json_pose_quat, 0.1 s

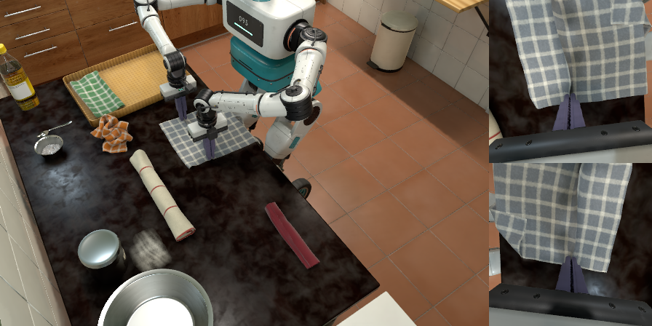R 411 -58 774, 0 0 -100, 99 -17 0, 2. L 447 175 774, 0 0 -100, -99 17 0, 2. Base. Camera 974 1015 1897, -41 -50 -77, -77 63 0
{"right": {"position": [0.411, -0.058, 0.774], "rotation": [0.001, -0.763, -0.646, -0.001], "gripper": 0.002}, "left": {"position": [0.447, 0.175, 0.774], "rotation": [0.001, -0.643, 0.765, -0.002], "gripper": 0.002}, "base": [0.000, 0.000, 0.000]}

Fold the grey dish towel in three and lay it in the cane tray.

{"right": {"position": [0.411, -0.059, 0.794], "rotation": [-0.010, -0.761, -0.649, -0.005], "gripper": 0.000}, "left": {"position": [0.448, 0.175, 0.794], "rotation": [0.008, -0.648, 0.761, -0.007], "gripper": 0.000}}
